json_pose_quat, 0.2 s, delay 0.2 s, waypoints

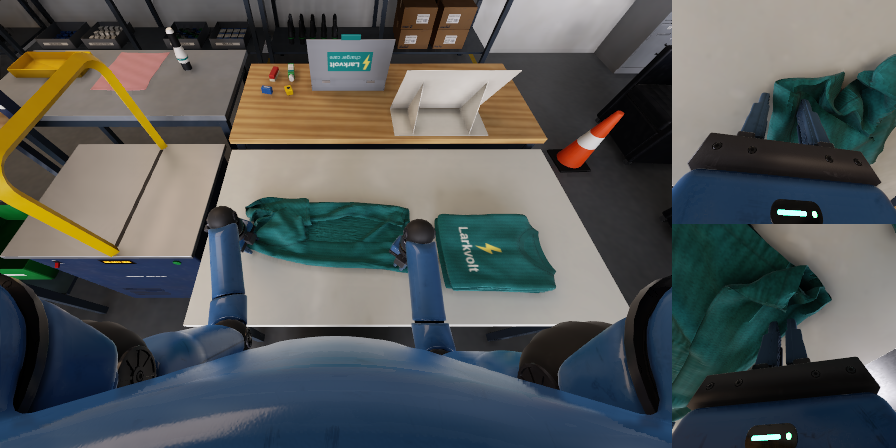R 412 -215 33, 1 0 -100, -65 -76 -1, 12. L 490 303 22, 13 -4 -99, 94 -32 14, 40. Base. Head 0 60. Camera 97 0 846, 50 0 -87, 0 -100 0
{"right": {"position": [0.412, -0.215, 0.033], "rotation": [0.003, -0.939, 0.344, -0.002], "gripper": 0.012}, "left": {"position": [0.490, 0.303, 0.022], "rotation": [0.056, 0.811, 0.580, 0.043], "gripper": 0.040}, "base": [0.000, 0.000, 0.000], "head": [0.002, 1.046]}

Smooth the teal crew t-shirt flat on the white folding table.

{"right": {"position": [0.413, -0.216, 0.033]}, "left": {"position": [0.490, 0.304, 0.022]}}
